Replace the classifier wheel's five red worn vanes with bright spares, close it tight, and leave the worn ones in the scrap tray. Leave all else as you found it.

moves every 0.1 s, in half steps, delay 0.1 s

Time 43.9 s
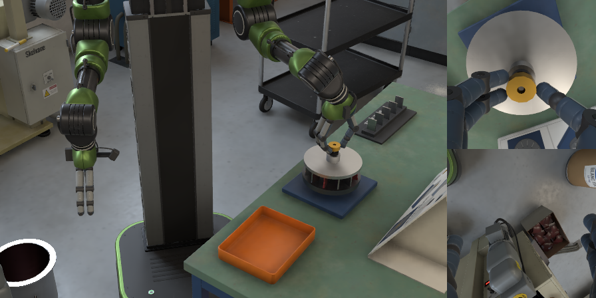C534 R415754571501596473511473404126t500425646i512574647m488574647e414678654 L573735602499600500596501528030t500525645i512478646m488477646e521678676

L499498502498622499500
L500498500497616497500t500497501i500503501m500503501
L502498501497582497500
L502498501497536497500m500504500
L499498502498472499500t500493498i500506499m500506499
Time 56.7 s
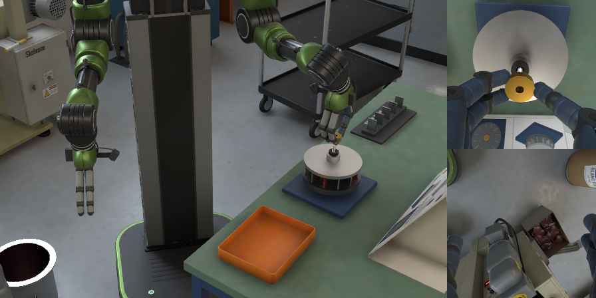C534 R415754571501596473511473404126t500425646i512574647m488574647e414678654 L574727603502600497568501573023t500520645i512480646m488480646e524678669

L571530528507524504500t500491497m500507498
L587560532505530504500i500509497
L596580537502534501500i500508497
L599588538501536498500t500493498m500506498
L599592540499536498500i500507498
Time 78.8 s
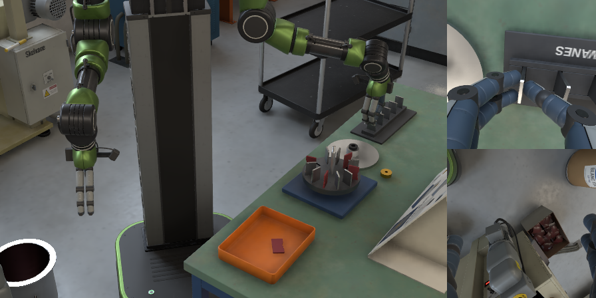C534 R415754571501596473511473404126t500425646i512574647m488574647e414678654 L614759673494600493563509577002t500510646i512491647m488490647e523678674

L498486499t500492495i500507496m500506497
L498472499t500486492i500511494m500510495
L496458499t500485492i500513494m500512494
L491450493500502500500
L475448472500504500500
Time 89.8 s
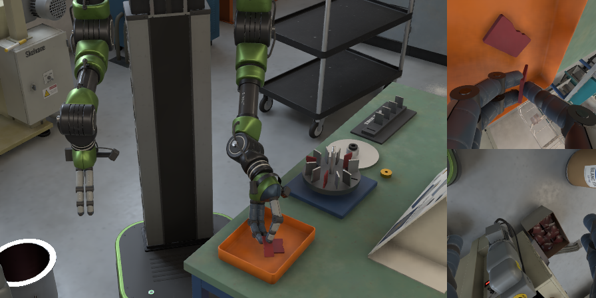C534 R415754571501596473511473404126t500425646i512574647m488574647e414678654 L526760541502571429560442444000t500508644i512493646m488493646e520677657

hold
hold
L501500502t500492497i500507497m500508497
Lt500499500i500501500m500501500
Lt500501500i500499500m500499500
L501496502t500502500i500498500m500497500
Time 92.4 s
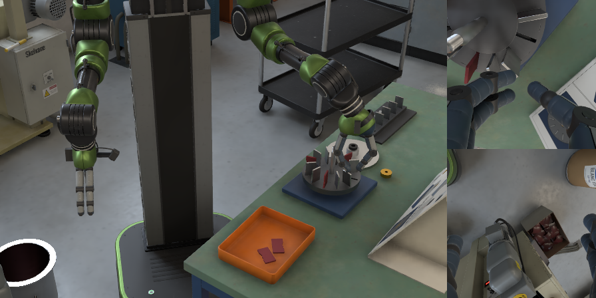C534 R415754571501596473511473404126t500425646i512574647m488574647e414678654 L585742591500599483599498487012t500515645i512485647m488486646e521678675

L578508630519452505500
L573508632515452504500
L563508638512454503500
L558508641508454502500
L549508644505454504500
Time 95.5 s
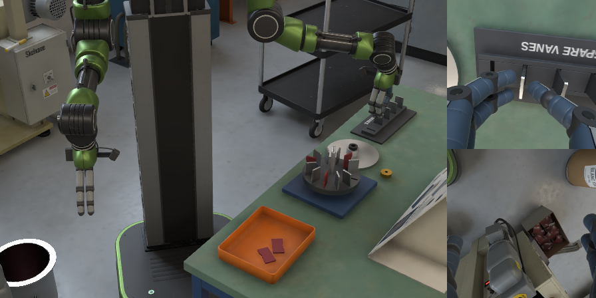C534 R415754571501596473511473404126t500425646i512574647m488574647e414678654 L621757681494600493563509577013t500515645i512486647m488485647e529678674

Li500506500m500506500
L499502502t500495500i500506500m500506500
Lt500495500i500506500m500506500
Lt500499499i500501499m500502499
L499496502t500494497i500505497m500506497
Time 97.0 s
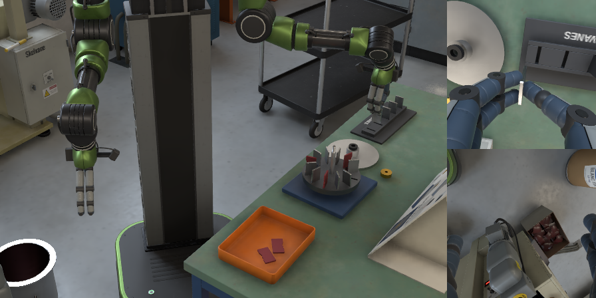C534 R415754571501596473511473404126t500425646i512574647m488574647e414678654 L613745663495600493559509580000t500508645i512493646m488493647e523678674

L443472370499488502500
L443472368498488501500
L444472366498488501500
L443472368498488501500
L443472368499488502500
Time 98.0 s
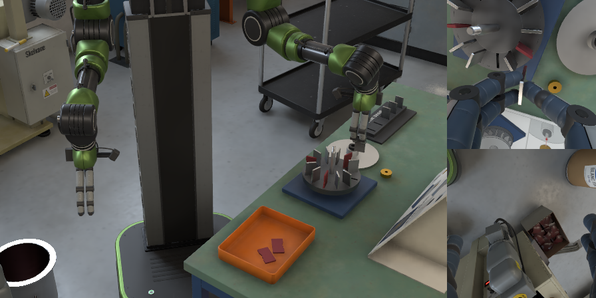C534 R415754571501596473511473404126t500425646i512574647m488574647e414678654 L589733605500599490543510590000t500508645i512493646m488493647e529678664

L481516455496496501500
L491532479504498507500
L498542493508500508500
L500542500507500506500
L502528501
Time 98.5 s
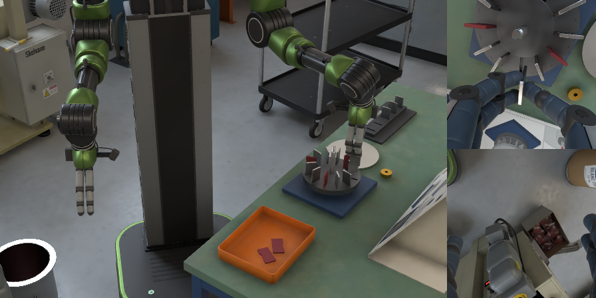C534 R415754571501596473511473404126t500425646i512574647m488574647e414678654 L586739599498600491541510591000t500508645i512493646m488493647e532677660

L499514502
hold
hold
hold
hold
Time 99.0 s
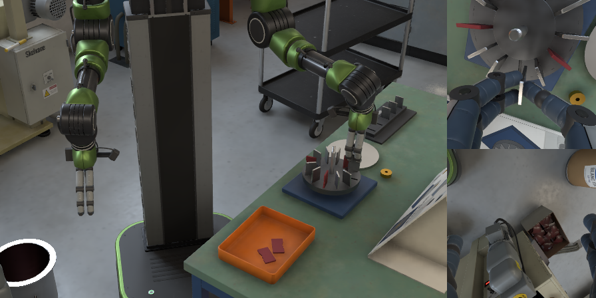C534 R415754571501596473511473404126t500425646i512574647m488574647e414678654 L586741599497600491541509591000t500508645i512493646m488493647e532677659

L499500498499500502500
L497502495498500501500
L496506493
L496508493498500501500
L495508495
L497510497498500501500
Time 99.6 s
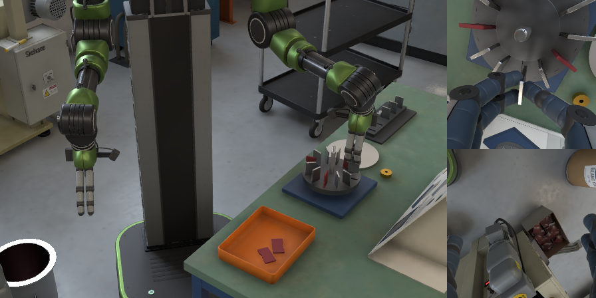C534 R415754571501596473511473404126t500425646i512574647m488574647e414678654 L586743598496599490541510591000t500508645i512493646m488493647e533676658

L498512499
L499512502
L499512502
L499512502
L499514502
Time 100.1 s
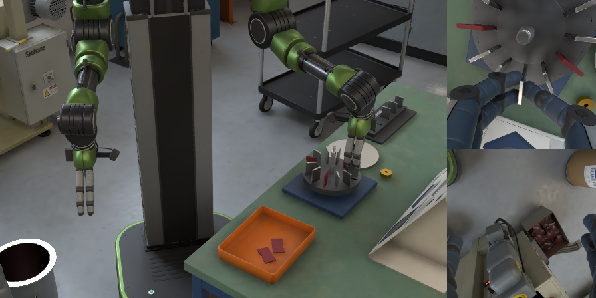C534 R415754571501596473511473404126t500425646i512574647m488574647e414678654 L585745597495599490541512591000t500508645i512493646m488493647e533676658

L499512502
L499512502
L499512502
L499514502
L499512502
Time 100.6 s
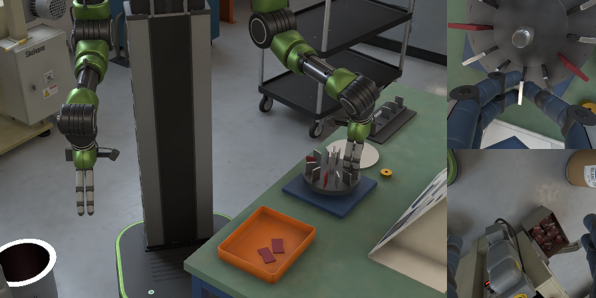C534 R415754571501596473511473404126t500425646i512574647m488574647e414678654 L585748597495599489541512590000t500508645i512493646m488493647e533676658

Lt500487494i500513494
hold
hold
L499500502t500488494i500511495m500512494
L499496502t500495498i500505498m500505498
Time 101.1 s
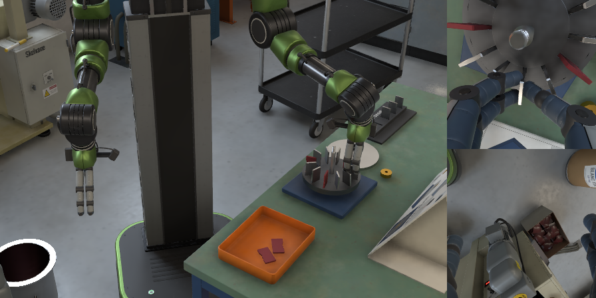C534 R415754571501596473511473404126t500425646i512574647m488574647e414678654 L586750597495599489541512591000t500508644i512493646m488493647e533676657

L499494502t500501500i500499500m500499500
L499490502t500502500i500498500m500498500
L497480503t500502500i500497500m500497500
L497468503500502500500t500502500
L496460501500510500500i500498500m500498500
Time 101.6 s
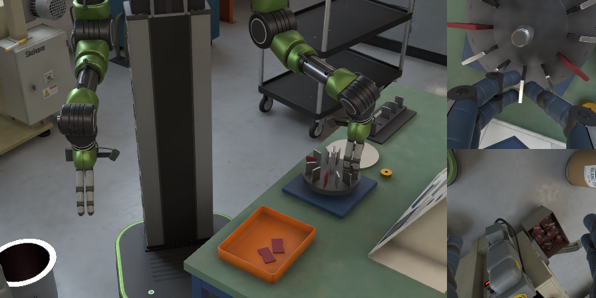C534 R415754571501596473511473404126t500425646i512574647m488574647e414678654 L585748597495599489541512590004t500511645i512490646m488490647e533676658

L492460498501522498500i500498500m500497500
L481466495501542498500
L472474490503562497500t500501500
L464480488503582497500i500499500
L461486485504594495500
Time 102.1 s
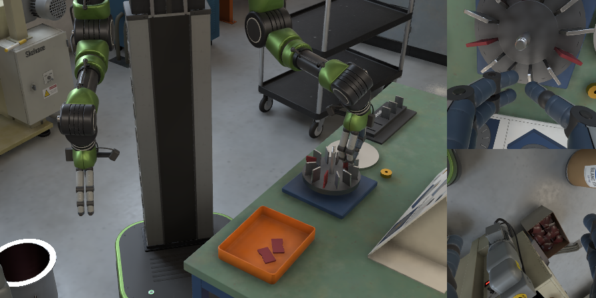C534 R415754571501596473511473404126t500425646i512574647m488574647e414678654 L582740596494599492564510576008t500513645i512488646m488487647e530677660

L456490486501602496500
L457492484501604496500
L457494484500604500500
L457496484500604500500
L460502487499596502500
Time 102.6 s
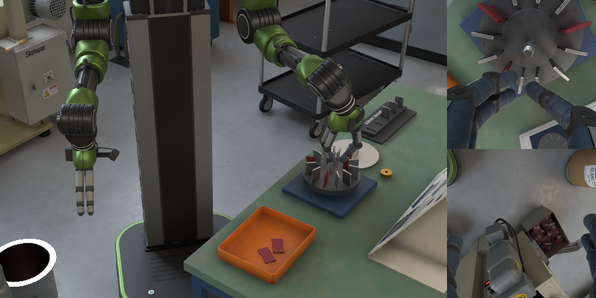C534 R415754571501596473511473404126t500425646i512574647m488574647e414678654 L573739592492600499599508511009t500513645i512488646m488487647e525678668

L466506488499584502500
L475512493499562502500
L483514493499542502500
L490512497
hold
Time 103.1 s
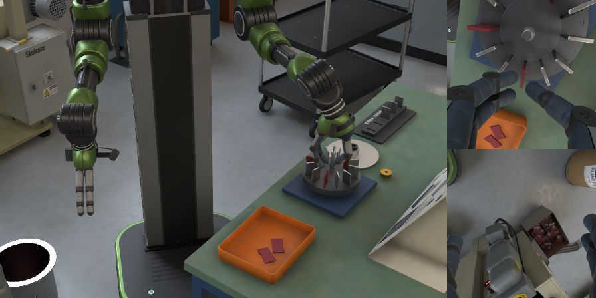C534 R415754571501596473511473404126t500425646i512574647m488574647e414678654 L567741590491600504591510459009t500513645i512488646m488487647e522678674

hold
hold
hold
L499516504
L499532502
L499542502
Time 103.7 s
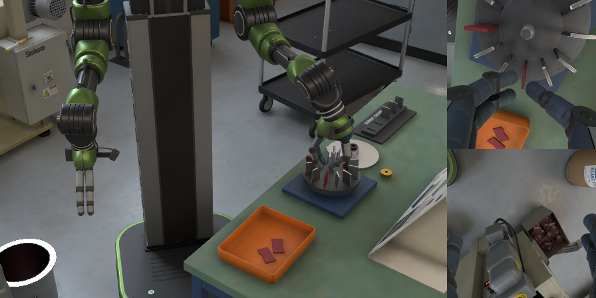C534 R415754571501596473511473404126t500425646i512574647m488574647e414678654 L567743590491600504591510459009t500513645i512488646m488487647e522678674

L500540500t500497501i500504500m500505500
L499528502t500496501i500505500
Lt500496500m500505500
Lt500494500i500505500m500506500
L499498502t500497499i500502499m500503499
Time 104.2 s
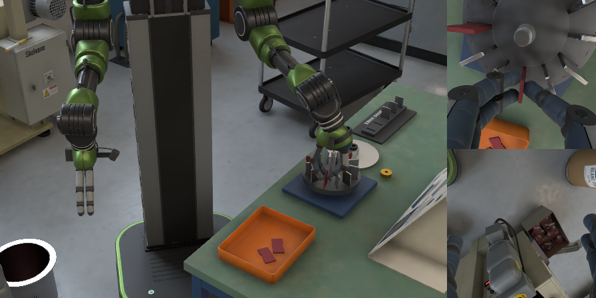C534 R415754571501596473511473404126t500425646i512574647m488574647e414678654 L567749589491600504591510459002t500510646i512491647m488491647e522678673

L499486502t500491496i500506497m500507497
L499470502t500486492i500511495m500511494
L499446502t500484491i500512494m500512493
L499428502i500513494m500513494
L496428499498502499500t500485493
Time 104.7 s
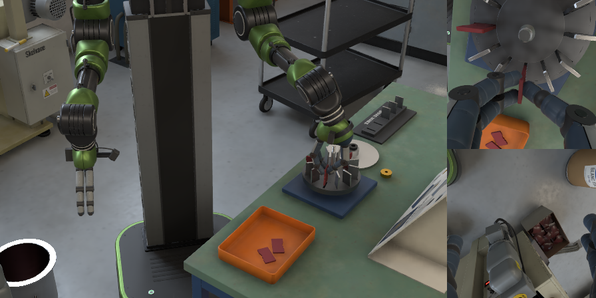C534 R415754571501596473511473404126t500425646i512574647m488574647e414678654 L567743590491600504591509459000t500508645i512492646m488492646e522678674

L489440489499506498500
L472468465497512495500
L453492439494518492500
L434516417488526490500
L421532403476532489500
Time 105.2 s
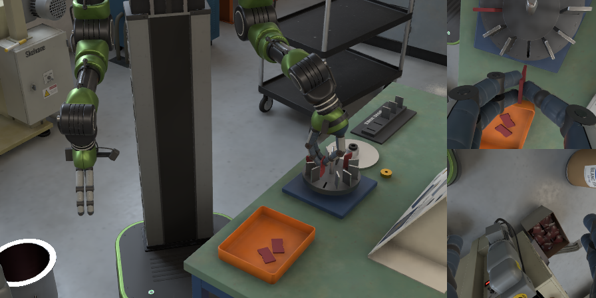C534 R415754571501596473511473404126t500425646i512574647m488574647e414678654 L561735583495600502588505452000t500508645i512492646m488493646e522678673

L417540396458534486500
L416544400439532487500
L426540415433528488500
L436534430432524490500
L447532444438520491500
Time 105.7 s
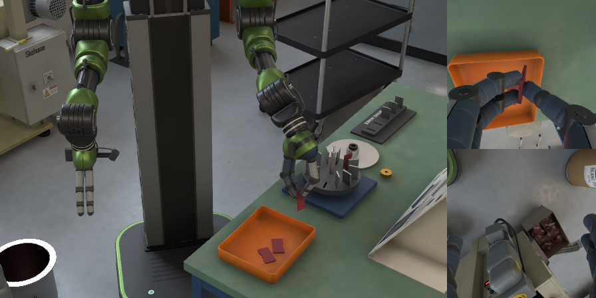C534 R415754571501596473511473404126t500425646i512574647m488574647e414678654 L545743560503595468574477437000t500508645i512492646m488493646e522678673

L458534457452516495500
L470540473468512497500
L483550487482508499500
L493556496
L498554501
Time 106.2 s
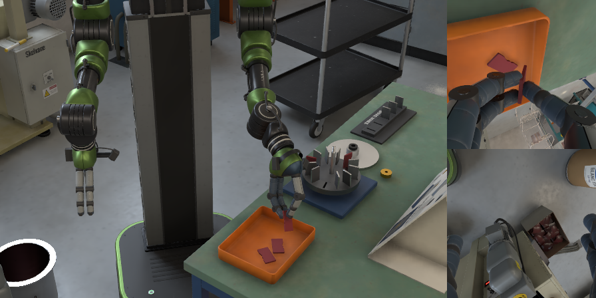C534 R415754571501596473511473404126t500425646i512574647m488574647e414678654 L538753552502582443567456439000t500508645i512492646m488493646e522678673

L499544502
L499524502
L499510502
hold
hold
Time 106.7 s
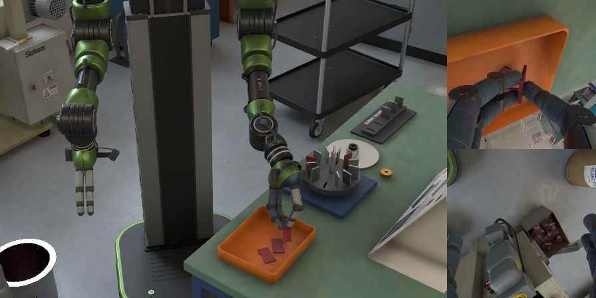C534 R415754571501596473511473404126t500425646i512574647m488574647e414678654 L538759552501582442567456440000t500508645i512492646m488493646e522678670

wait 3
L501498502
hold
L501498502
hold
hold
Lt500491496i500509496m500509496
Lt500498499i500502499m500502499
Lt500501500i500499500m500499500
L499496502t500502500i500497500m500497500
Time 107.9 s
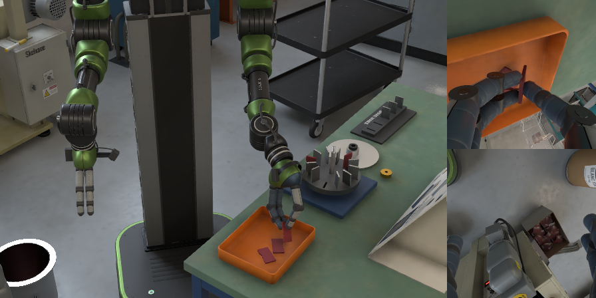C534 R415754571501596473511473404126t500425646i512574647m488574647e414678654 L538759552501582442567456440001t500509645i512491646m488492647e522678670

L500484506t500503500i500496500m500497500
L501468513t500504500i500495500m500495500
L500450516t500505500
L503440518502498501500
L522430525505494504500t500502500
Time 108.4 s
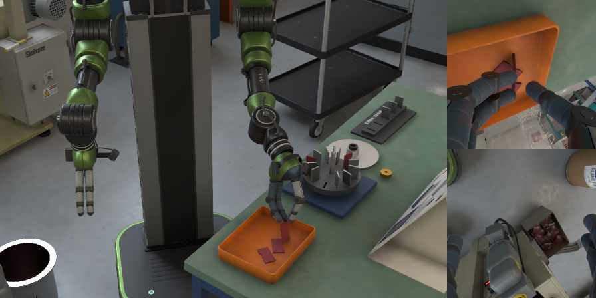C534 R415754571501596473511473404126t500425646i512574647m488574647e414678654 L538753554502582442567456440011t500514645i512486646m488487647e522678674

L546426536510486509500
L574436554517478513500
L593450569524470517500
L607468579528466520500
L612482583530464521500
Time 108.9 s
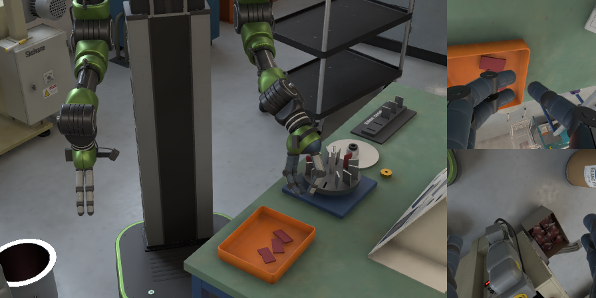C534 R415754571501596473511473404126t500425646i512574647m488574647e414678654 L552740564502588452578469446013t500515645i512486647m488486647e520678683

L616492584530462519500
L618498585531460515500
L617504587532458513500
L614506590530458512500
L611506595528456512500
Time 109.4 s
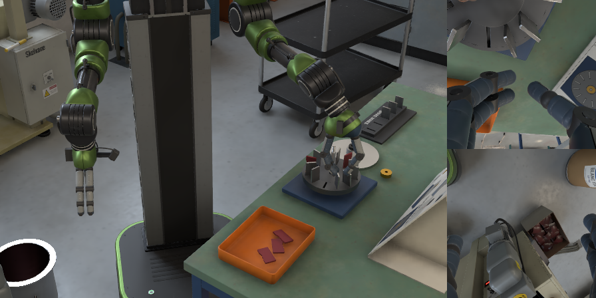C534 R415754571501596473511473404126t500425646i512574647m488574647e414678654 L579740584500597474595492469013t500515645i512486647m488486647e519678679

L605508602526456509500
L599508606523456506500
L593508613521456506500
L587508620517454505500
L580508624515454504500
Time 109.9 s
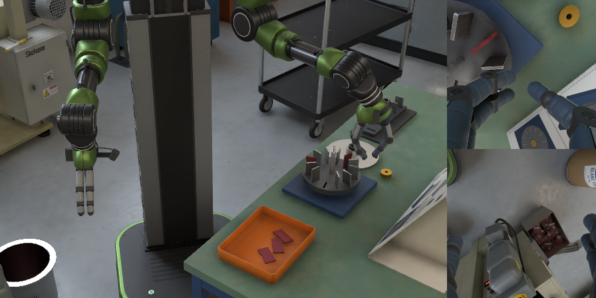C534 R415754571501596473511473404126t500425646i512574647m488574647e414678654 L600741607499599490600501500013t500515645i512486647m488486647e522678674

L572508628513454504500
L565510632512456503500
L560508637510456503500
L553508639506456502500
L546508641503456503500
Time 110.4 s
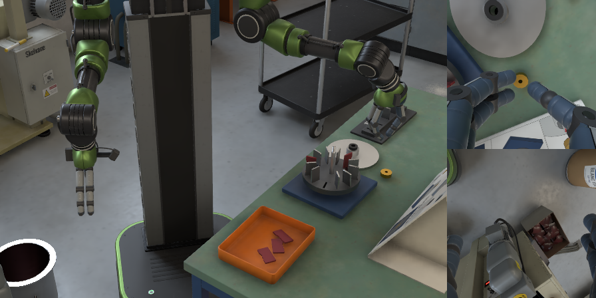C534 R415754571501596473511473404126t500425646i512574647m488574647e414678654 L614743635497600496595504532013t500515645i512486647m488486647e523678674

L539508644501458502500
L536508645501458504500
L536508645501458504500
L536510645501458504500
L535510645501458502500
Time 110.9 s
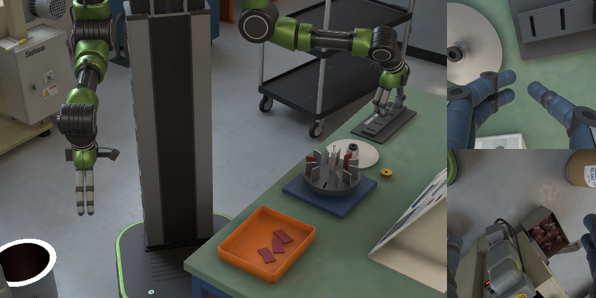C534 R415754571501596473511473404126t500425646i512574647m488574647e414678654 L622745665495600493580508559013t500515645i512486647m488486647e526678674

L530514637503462503500
L528516622503466503500
L520522591501474502500
L514524560501482502500
L506518531
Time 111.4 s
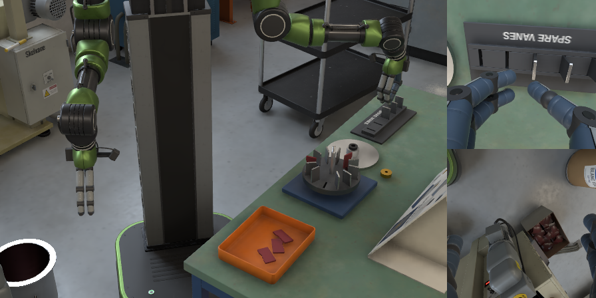C534 R415754571501596473511473404126t500425646i512574647m488574647e414678654 L627748687494600492565510575013t500515645i512486647m488486647e533678675

hold
hold
hold
hold
hold
hold
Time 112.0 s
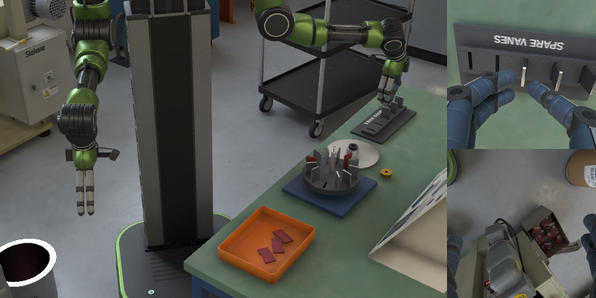C534 R415754571501596473511473404126t500425646i512574647m488574647e414678654 L628750690494600493563509577013t500515645i512486647m488486647e536677675

L498500501
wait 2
L498508501
L497518503
L497530503
L497536503
L498534501
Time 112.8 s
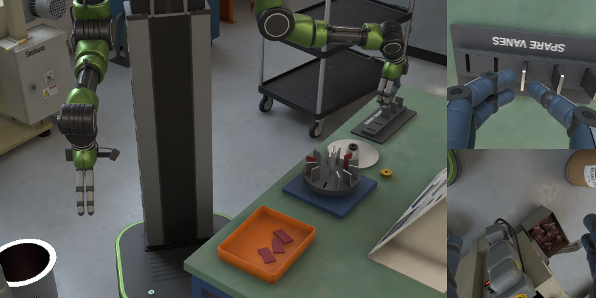C534 R415754571501596473511473404126t500425646i512574647m488574647e414678654 L628753690494600493563509577013t500515645i512486647m488486647e536677675

L498528501t500496500i500504500m500505500
L498516501i500505500m500506500
Lt500495500
Lt500495500i500505500m500506500
L498500501t500495500i500505500m500506500
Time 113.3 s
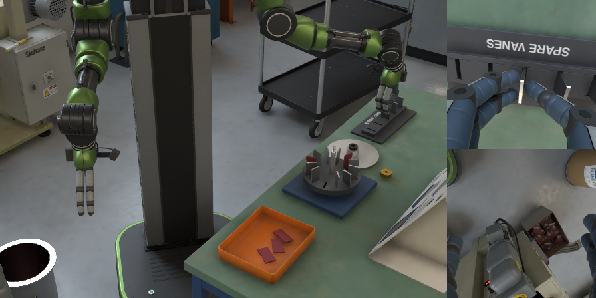C534 R415754571501596473511473404126t500425646i512574647m488574647e414678654 L628758690494600493563509577005t500512645i512489647m488490647e537677675

Lt500499500i500505500
L498498501t500497498i500502499m500504498
L498486501t500491496i500506497m500508496
L498474499t500484492i500510495m500511494
L499458498501502498500t500483492i500511494m500512494
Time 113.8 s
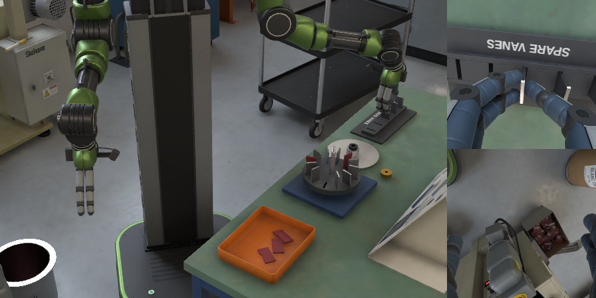C534 R415754571501596473511473404126t500425646i512574647m488574647e414678654 L627758690494600493563509577000t500510645i512492647m488494647e537677675

L496450491501504498500i500512494
L488450468500512500500m500513494
L480454436500520500500
L470462405500530500500
L464466382501536498500
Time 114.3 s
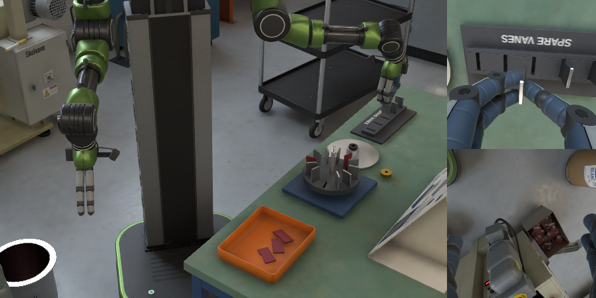C534 R415754571501596473511473404126t500425646i512574647m488574647e414678654 L626749685494600494568508573000t500509645i512492646m488494647e532678674

L459470372501540498500
L455472369500542500500
L452474368498544499500
L449474370498544499500
L444474372498544499500
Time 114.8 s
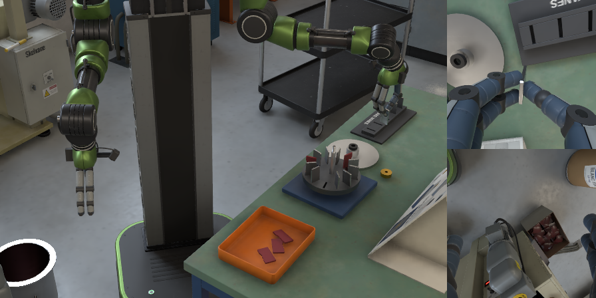C534 R415754571501596473511473404126t500425646i512574647m488574647e414678654 L618742658494600497586507551000t500509645i512493646m488494647e523678674

L442474374498544499500
L437474375498544501500
L432474377499544502500
L425472380499546502500
L420472384499546502500
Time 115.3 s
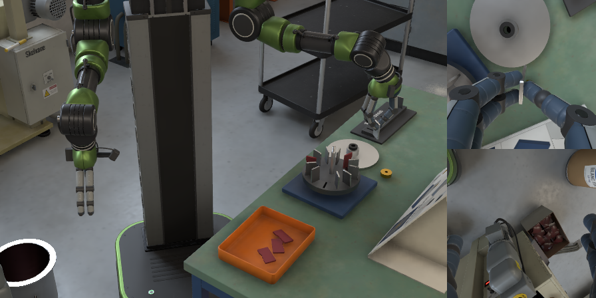C534 R415754571501596473511473404126t500425646i512574647m488574647e414678654 L605737631494600499598506520000t500509645i512493646m488494647e520678676

L413472389498546501500
L409474394497544503500
L404476399499546504500
L403478400499544504500
L406482405499544504500
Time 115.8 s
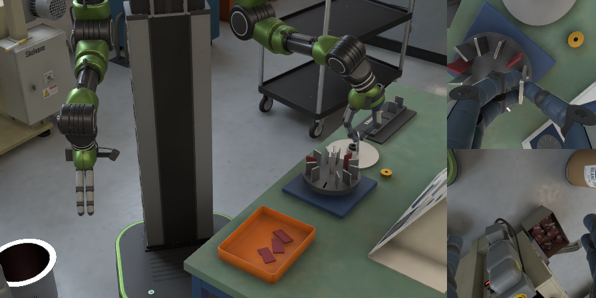C534 R415754571501596473511473404126t500425646i512574647m488574647e414678654 L587731607493600502599507487000t500509645i512493646m488494647e520678676

L412490413499538504500
L433504434499530504500
L455518454498520501500
L477540479498512501500
L490554491
